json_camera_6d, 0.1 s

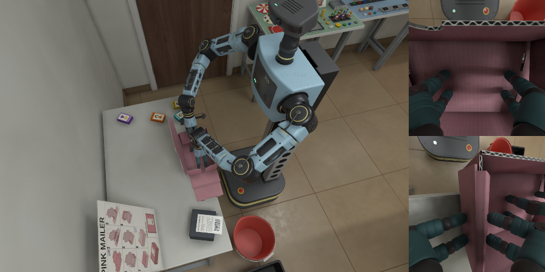R -66 2 1390, 12 82 56, 24 53 -82, 24, tips 18 -20 109, 19 20 109, -19 20 109, -19 -20 109. L -25 115 1332, 1 52 85, 26 82 -51, 84, tips 19 51 131, 19 -50 131, -19 -50 131, -19 50 131. Base. Camera 2016, -1 -53 -85
{"right": {"position": [-0.066, 0.002, 1.390], "rotation": [0.965, -0.229, 0.131, 0.237, 0.529, -0.815], "gripper": 0.024, "thumb": [0.018, -0.020, 0.109], "index": [0.019, 0.020, 0.109], "middle": [-0.019, 0.020, 0.109], "ring": [-0.019, -0.020, 0.109]}, "left": {"position": [-0.025, 0.115, 1.332], "rotation": [0.966, -0.226, 0.126, 0.259, 0.822, -0.507], "gripper": 0.084, "thumb": [0.019, 0.051, 0.131], "index": [0.019, -0.050, 0.131], "middle": [-0.019, -0.050, 0.131], "ring": [-0.019, 0.050, 0.131]}, "base": [0.000, 0.000, 0.000]}

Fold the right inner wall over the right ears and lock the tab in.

{"right": {"position": [-0.066, 0.002, 1.390], "rotation": [0.965, -0.229, 0.131, 0.236, 0.529, -0.815], "gripper": 0.023, "thumb": [0.019, -0.020, 0.109], "index": [0.019, 0.019, 0.109], "middle": [-0.019, 0.019, 0.109], "ring": [-0.019, -0.020, 0.109]}, "left": {"position": [-0.023, 0.123, 1.327], "rotation": [0.966, -0.227, 0.126, 0.259, 0.822, -0.507], "gripper": 0.086, "thumb": [0.019, 0.051, 0.131], "index": [0.019, -0.051, 0.131], "middle": [-0.019, -0.051, 0.131], "ring": [-0.019, 0.051, 0.131]}, "base": [0.000, 0.000, 0.000]}
